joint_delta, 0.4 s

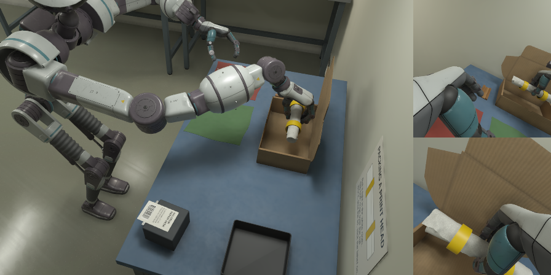R joints 112 7 -65 51 43 -70 41, 1042 34 993, 5 3 -100, 100 0 5, 31, tips 20 28 154, 29 80 155, 6 80 155. L joints 67 75 -32 134 43 -58 113, 688 269 1053, 44 -63 -64, -82 -58 1, 83, tips 21 -6 153, 30 -110 155, 5 -110 155. Torso joints 385. Base. Camera 997 -1006 1939, -20 65 -74, 96 29 0

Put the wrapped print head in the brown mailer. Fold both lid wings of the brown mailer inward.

R486506499508492508504486t503525494i500484495m500491496 L500501500501500500501501t500500500i500501500m500500500 B500500500
